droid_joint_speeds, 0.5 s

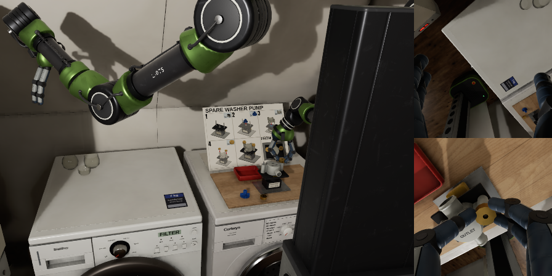R joints -2 25 64 34 -76 108, 639 -148 133, -2 -6 -100, -35 -93 7, 16, tips 0 -16 143, 12 15 145, -12 19 146. L joints 54 49 77 49 -112 114, 517 680 467, 10 2 -99, 81 -58 7, 126, tips 0 75 145, 12 -74 147, -12 -74 147. Torso joints 837. Base. Camera -576 375 772, 91 -15 -40, -15 -99 3

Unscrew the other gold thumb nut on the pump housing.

[-0.07, 0.40, -0.68, -0.41, -0.82, -1.78, 1.00, 0.000, 0.016, -0.010, 0.000, -0.012, -0.006, 0.000, -0.013, -0.006, 0.00, 0.00, 0.01, 0.00, 0.00, 0.00, 0.00, 0.000, 0.000, 0.000, 0.000, 0.000, 0.000, 0.000, 0.000, 0.000, 0.000, 0.000, 0.000, 0.000]
